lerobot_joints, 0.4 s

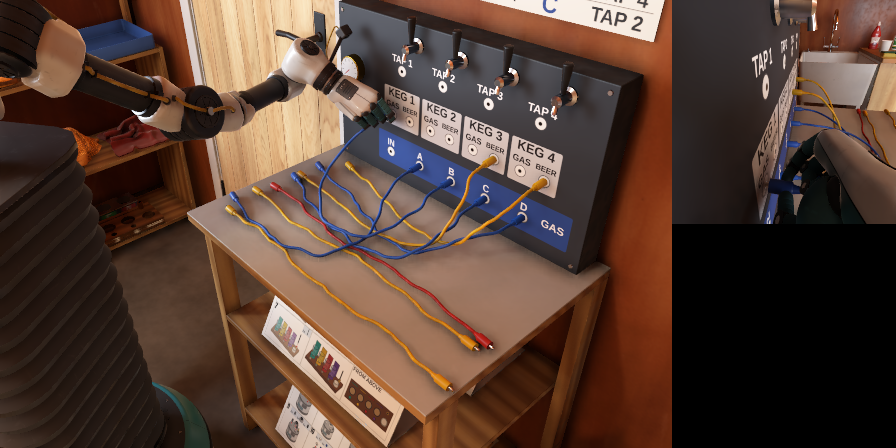R joints 41 23 44 -40 -81 135, 526 -617 152, 38 -49 -78, -68 -72 13, 0, tips 14 36 106, 18 58 109, 7 45 63, -10 43 56, -22 42 51. Torso joints 382. Base. Camera -680 -861 754, 78 24 -58, 27 -96 -4
{"j1.pos": 41.3, "j2.pos": 22.7, "j3.pos": 43.8, "j4.pos": -39.8, "j5.pos": -80.7, "j6.pos": 134.8, "grip.pos": 0, "thumb_x.pos": 14.1, "thumb_y.pos": 36.4, "thumb_z.pos": 106.1, "index_x.pos": 18.0, "index_y.pos": 58.4, "index_z.pos": 109.5, "middle_x.pos": 6.7, "middle_y.pos": 45.0, "middle_z.pos": 62.5, "ring_x.pos": -10.1, "ring_y.pos": 43.3, "ring_z.pos": 55.6, "little_x.pos": -22.1, "little_y.pos": 42.3, "little_z.pos": 50.6, "t1.pos": 381.6, "forward.pos": 0.0, "left.pos": 0.0, "turn_left.pos": 0.0}

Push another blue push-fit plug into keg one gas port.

{"j1.pos": 43.7, "j2.pos": 23.4, "j3.pos": 41.8, "j4.pos": -36.5, "j5.pos": -79.3, "j6.pos": 135.6, "grip.pos": 0, "thumb_x.pos": 21.0, "thumb_y.pos": 61.2, "thumb_z.pos": 88.2, "index_x.pos": 25.1, "index_y.pos": 30.9, "index_z.pos": 88.3, "middle_x.pos": 6.7, "middle_y.pos": 45.0, "middle_z.pos": 62.5, "ring_x.pos": -10.4, "ring_y.pos": 42.7, "ring_z.pos": 55.7, "little_x.pos": -21.6, "little_y.pos": 41.8, "little_z.pos": 51.0, "t1.pos": 381.7, "forward.pos": -0.1, "left.pos": 0.1, "turn_left.pos": 0.0}
